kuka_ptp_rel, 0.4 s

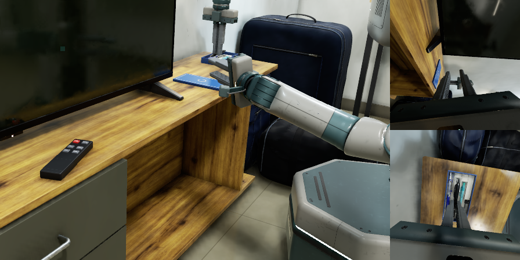R joints 73 60 -82 95 81 -84 -35, 600 -427 39, 0 0 -100, -94 35 0, 9. L joints 5 42 -23 116 108 -23 37, 567 133 114, 57 -82 0, 17 11 98, 30. Torso joints 444. Base. Camera 474 1486 453, 9 -93 -37, -99 -13 6

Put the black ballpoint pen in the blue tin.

R: PTP_REL {A1 -0.91, A2 -0.17, A3 -0.12, A4 -0.38, A5 -0.54, A6 0.91, A7 -0.13}
R: GRIP(0.0)
